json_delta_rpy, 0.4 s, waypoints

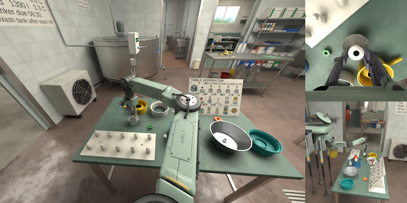R 779 181 93, 0 0 -100, 57 82 0, 41. Base. Camera 244 5 587, 81 5 -58, 6 -100 0

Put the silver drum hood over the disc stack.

{"arm": {"position": {"x": 0.0, "y": 0.0, "z": 3.0}, "rotation": {"roll": 0.0, "pitch": 0.0, "yaw": 0.1}, "grip": 0.26}, "base": {"forward": 0.0, "left": -0.2, "turn_left": 0.0}}
